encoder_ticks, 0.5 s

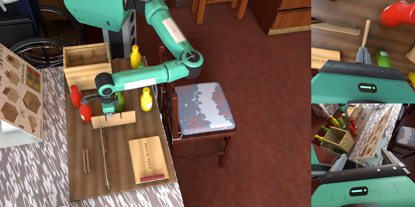R joints 25 64 20 125 -67 94 -13, 427 -342 377, 35 68 -64, 88 -48 -2, 110. L joints 74 50 -77 104 -99 93 -6, 576 262 107, 0 -1 -100, -86 -52 0, 2. Torso joints 567. Base. Camera 1305 710 1281, -58 -19 -79, -33 94 2
2337,2775,2273,3471,1290,3115,1900,110,2895,2620,1173,3234,918,3105,1974,2,567,0,0,2048

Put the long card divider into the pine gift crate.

2338,2775,2273,3471,1290,3115,1900,110,2999,2633,1220,3316,963,3169,2035,0,567,0,0,2048
